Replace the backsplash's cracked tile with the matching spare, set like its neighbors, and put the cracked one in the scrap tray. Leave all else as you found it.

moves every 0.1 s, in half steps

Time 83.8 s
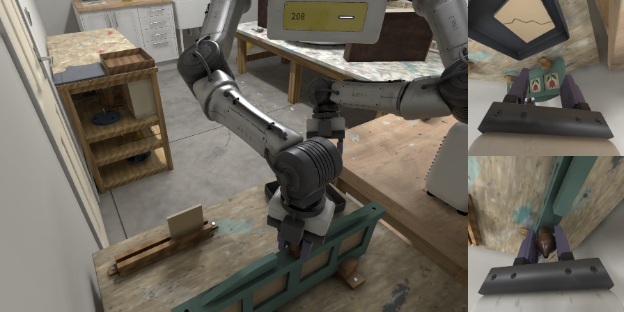C535 R528610336500600500581500442030e487553406 L561617410500582443594480472056e610553377

R500500500500618500500
R500500500500618500500
R500500500500618500500e505512503
R500500500500618500500
R500500500500618500500
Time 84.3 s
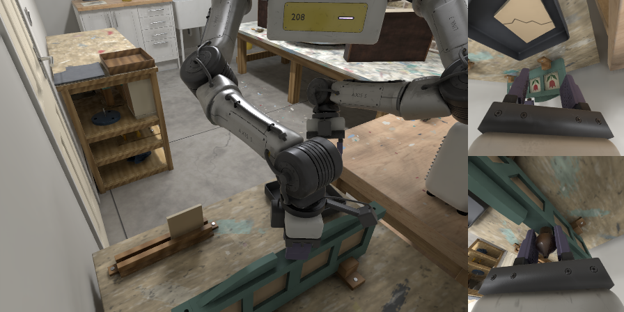C535 R528610336500600500484500401030e488556407 L561617410500582443594480472056e610553377

R500500500500618500500
R500500500500610500510e507510505
R500500500500570500500
hold
hold
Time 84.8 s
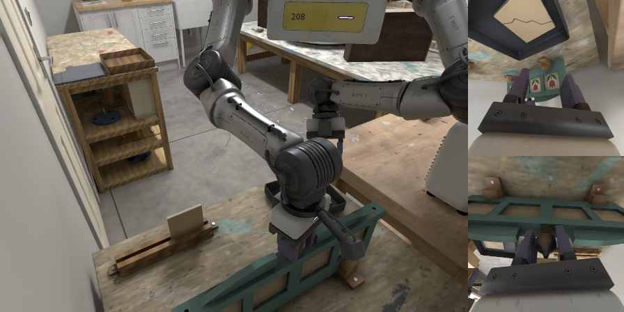C535 R528610336500600500428500431039e489559408 L561617410500582443594480472056e610553377

R500500500500500500500
hold
R500500500500492500500
R500500500500450500500
R500500500500406500500
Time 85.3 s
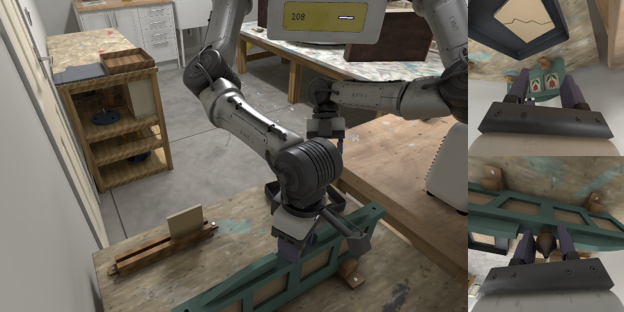C535 R528610336500600500448500415040e489559408 L561617410500582443594480472056e610553377

R500500500500386500500
R500500500500382500500e489482493
R500500500500382500500
R500500500500382500500
R500500500502382499500
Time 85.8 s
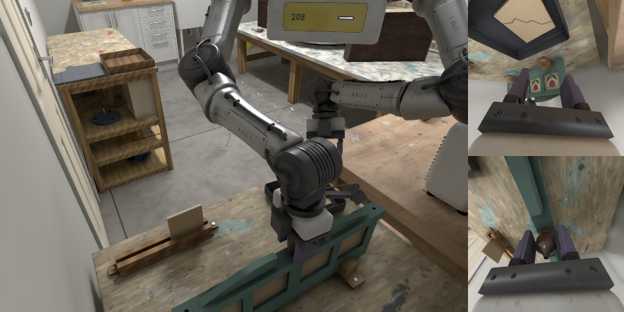C535 R528610337500600500553500415040e487555407 L561617410500582443594480472056e610553377

R500500500500382500500e495484494
R499500498500382500500
R500500500500382500500
R500500500500382500500
R500500500500382500500e495484494
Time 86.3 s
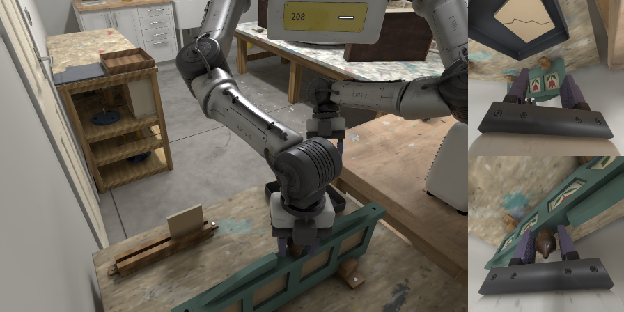C535 R528610336500600500600500510040e486552406 L561617410500582443594480472056e610553377

R500500500500382500500
R500498500500382500500
R500500500500382500500
R500500500500382500500
R500500500500382500500e499486496
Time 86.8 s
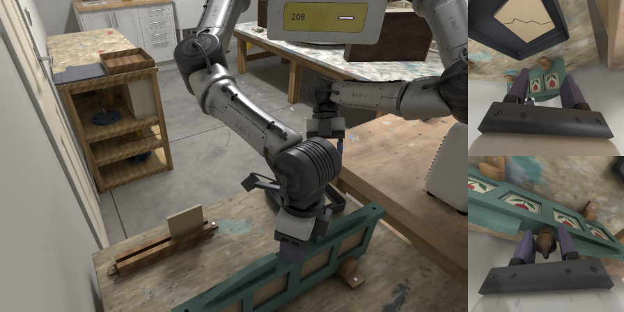C535 R528610336500600500535500594040e485549405 L561617410500582443594480472056e610553377

R500500500500382500500
R500500500500382500500
R501500502500382500500
R500500500500382500500e499488496
R499500498500382500500
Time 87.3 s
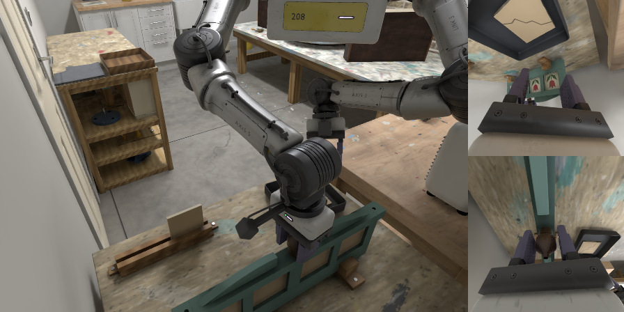C535 R527610336500600500432500573040e485546404 L561617410500582443594480472056e610553377

R500498500500382500500
R501500502500382500500
R500500500500382500500e500490497
R499500498500390500460
R502500499499432498500
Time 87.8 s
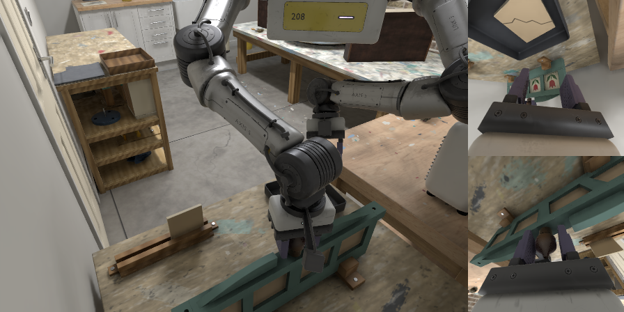C535 R528610336500600500402500478040e485544403 L561617410500582443594480472056e610553377

R500500500500476500500
R500500500500496500500
hold
hold
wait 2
R500500500500550500500
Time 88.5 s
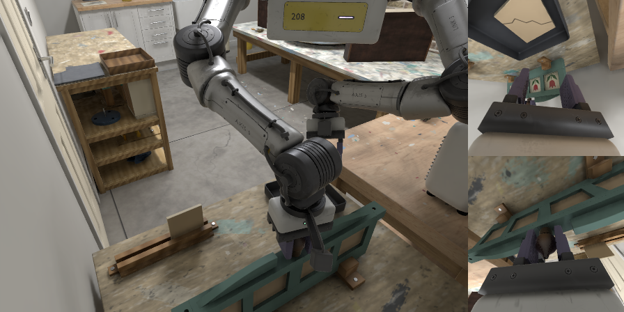C535 R528610336500600500404500474030e485544403 L561617410500582443594480472056e610553377

R500500500500600500500
R500500500500616500500e498502501
R500500500500618500500
R500500500500618500500
R500500500500618500500
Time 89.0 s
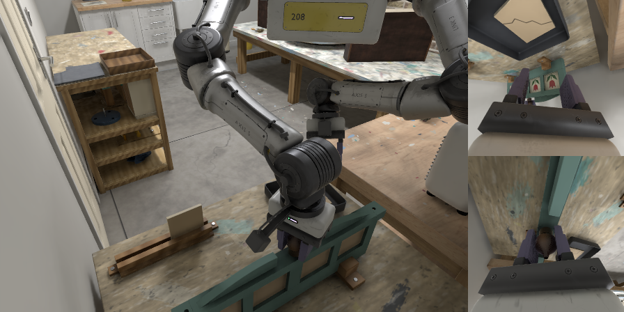C535 R528610336500600500428500569030e485546404 L561617410500582443594480472056e610553377

R500500500500618500500e501504502
R500500500500618500500
R500500500500618500500
R500500500500618500500
R500500500500618500500e501506502
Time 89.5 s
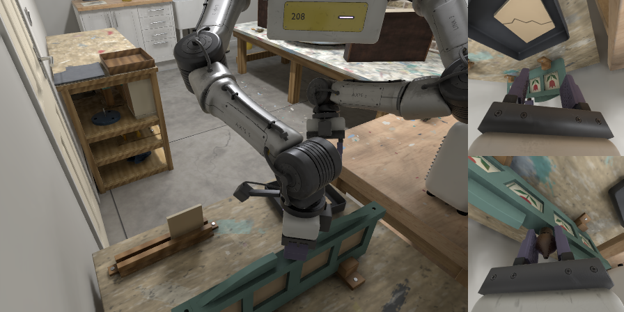C535 R528610336500600500529500596030e485548405 L561617410500582443594480472056e610553377

R500500500500618500500
R500500500500618500500
R500500500500618500500
R500500500500618500500e502508503
R500500500500620500500
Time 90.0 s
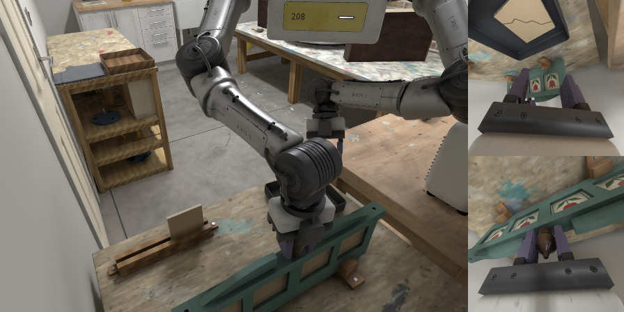C535 R528610336500600500599500516030e486551405 L561617410500582443594480472056e610553377

R500500500500618500500
R500500500500618500500
R500500500500618500500e502510503
R500500500500618500500
R500500500500618500500
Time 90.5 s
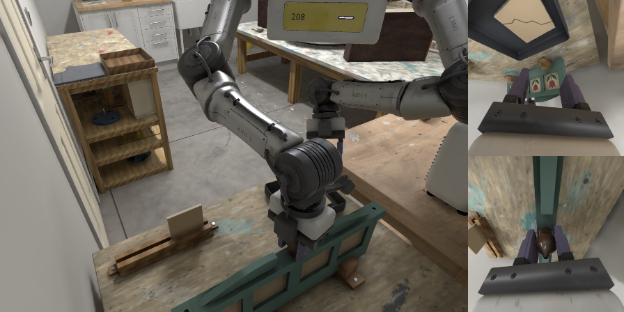C535 R528610336500600500558500418030e487554407 L561617410500582443594480472056e610553377

R500500500500618500500e504512505
R500500500500618500500
R500500500500620500500
R500500500500620500500
R500500500500610500510e507510505
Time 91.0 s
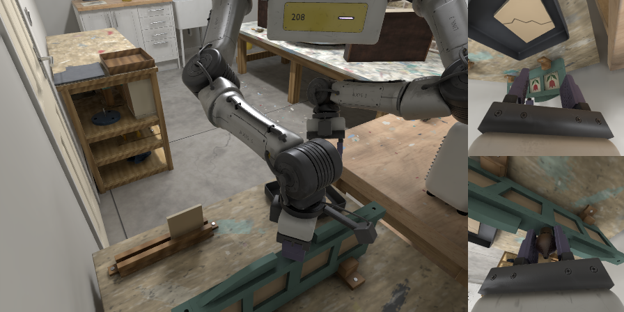C535 R528610336500600500452500412030e489558408 L561617410500582443594480472056e610553377

R500500500500568500500
R500500500500524500500
hold
R500500500500492500500
R500500500500450500500
